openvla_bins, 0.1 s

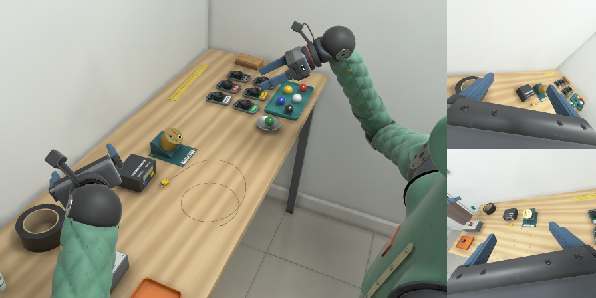R 111 -193 1151, -88 38 28, 6 -49 87, 110. L -286 30 870, -36 -34 87, 86 -47 18, 110. Camera 834, 4 -79 -62

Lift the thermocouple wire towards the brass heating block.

122 135 124 128 125 122 255 128 128 128 128 128 128 255
